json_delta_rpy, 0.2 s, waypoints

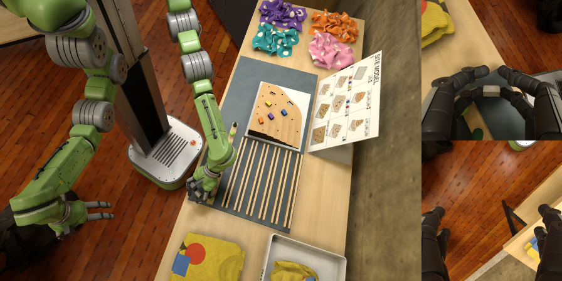R 268 -550 222, 0 0 -100, 54 84 0, 126, tips 18 -74 147, 18 74 147, -18 74 147, -18 -74 147. L 475 -267 58, -13 -49 -86, -97 26 0, 11, tips 19 15 145, 18 -11 143, -18 -19 146, -18 19 146. Base. Camera 638 -431 1028, -23 36 -90, 83 55 1

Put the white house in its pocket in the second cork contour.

{"right": {"position": {"x": -0.1, "y": 0.0, "z": 0.1}}, "left": {"position": {"x": 0.2, "y": 22.3, "z": 21.9}, "rotation": {"roll": 0.5, "pitch": -0.2, "yaw": 0.5}, "grip": 0.18, "thumb": {"thumb_x": 0.0, "thumb_y": 4.2, "thumb_z": 1.9}, "index": {"index_x": 0.0, "index_y": -8.1, "index_z": 3.1}, "middle": {"middle_x": 0.0, "middle_y": 0.0, "middle_z": 1.0}, "ring": {"ring_x": 0.0, "ring_y": 0.0, "ring_z": 1.0}}}
